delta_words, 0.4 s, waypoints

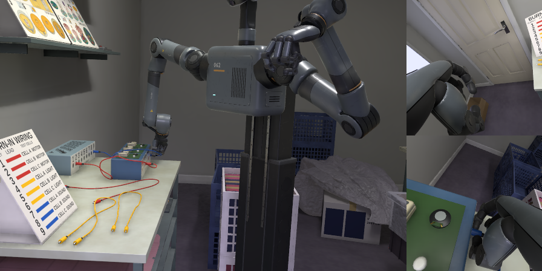R -234 456 2114, -30 95 -9, 18 15 97, 0, tips 15 39 106, 25 62 110, 6 45 63, -13 42 57. L 189 8 1060, -17 98 -11, 80 20 56, 10, tips 18 -28 107, 26 -65 109, 6 -44 75, -13 -40 67. Base. Camera 1307, 1 16 99, 100 -4 0

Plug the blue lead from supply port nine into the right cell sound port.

R right 2 up 4 near 2 tipaway 0 open 2t500494500i500503499m500500502r500499502 L left 2 open 1t500500499i500500500m500500501r500499500 B500500500
